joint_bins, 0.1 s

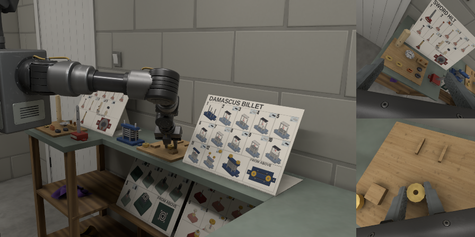R joints 87 70 -112 108 -28 -14 -85, 566 -404 849, 58 25 -78, 40 -92 0, 31. L joints 33 147 -40 144 -5 12 -32, 351 426 1176, 73 -23 -64, 2 -93 36, 110. Torso joints 697. Base. Camera -618 -1226 1306, 81 54 -23, 56 -83 1

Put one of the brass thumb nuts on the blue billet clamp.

129 128 128 128 127 129 128 0 128 128 128 128 128 128 128 255 128 128 128 128
